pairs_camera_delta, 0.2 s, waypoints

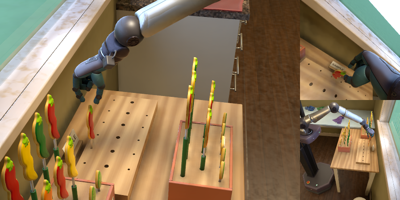R -169 -4 1169, -2 83 55, -98 -12 15, 13, tips 15 27 124, 15 66 125, 7 43 74, -10 40 66, -21 39 60. Base. Camera 863, 2 -83 -56

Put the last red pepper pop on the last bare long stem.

position x=-1 y=+7 z=+4 rotation rx=+0.5 ry=+0.0 rz=-0.1 grip=+1 thumb thumb_x=+0 thumb_y=+0 thumb_z=+0 index index_x=+0 index_y=+1 index_z=+0 middle middle_x=+0 middle_y=+0 middle_z=+0 ring ring_x=+0 ring_y=+1 ring_z=-1 little little_x=+0 little_y=+0 little_z=+0 | base forward=+0 left=+0 turn_left=+0.0
